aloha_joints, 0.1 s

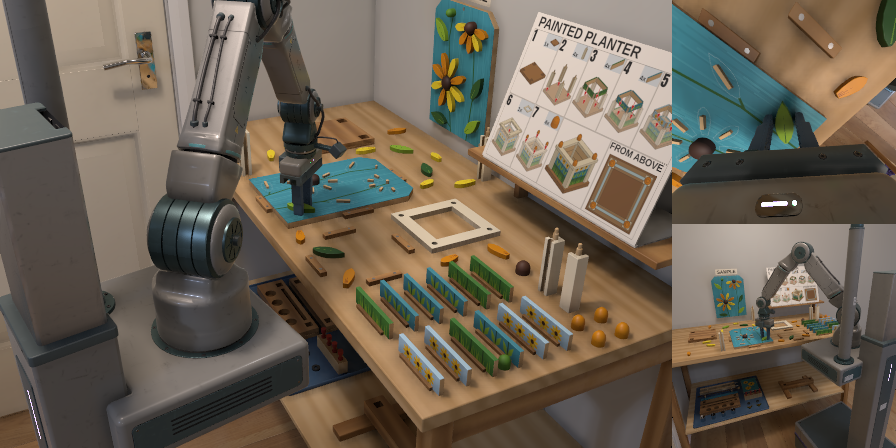R joints -39 35 1 109 -1 36 98, 436 307 27, 1 0 -100, -85 -53 -1, 32. Torso joints 469. Base. Camera -302 -877 739, 50 72 -48, 82 -57 -1
[-0.675, 0.603, 0.013, 1.908, -0.016, 0.624, 1.706, 0.29, 0.469, 0.000, 0.000, 0.000]

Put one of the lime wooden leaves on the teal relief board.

[-0.676, 0.585, 0.013, 1.908, -0.015, 0.641, 1.706, 0.36, 0.469, 0.000, 0.000, 0.000]
